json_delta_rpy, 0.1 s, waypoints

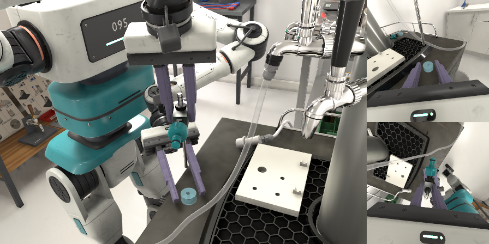R 417 -127 1126, -10 17 -98, -85 -52 0, 26. L 413 -122 925, 73 -53 -42, -59 -81 0, 47. Base. Camera 729 -500 1417, -54 65 -54, 80 60 -7

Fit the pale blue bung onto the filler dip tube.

{"right": {"position": {"x": -0.2, "y": 0.1, "z": 0.4}, "rotation": {"roll": 0.1, "pitch": -0.1, "yaw": -0.1}, "grip": 0.00}, "left": {"rotation": {"roll": 0.2, "pitch": 0.1, "yaw": -0.4}, "grip": 0.00}, "base": {"forward": 0.0, "left": 0.1, "turn_left": 0.0}}
